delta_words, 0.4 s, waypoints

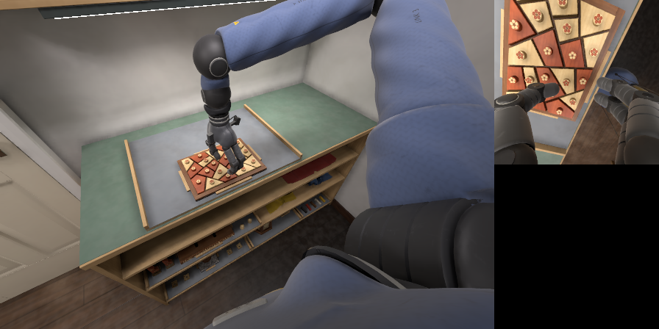R -83 503 489, 0 100 0, 72 0 -69, 63, tips 0 -41 169, 15 44 174, -15 44 174. Base. Camera 1434, 0 73 69, 100 0 0

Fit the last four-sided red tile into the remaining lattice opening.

R left 20 up 89 away 37 ccw 32 open 77t500455509i500540505m500540505 B500500500
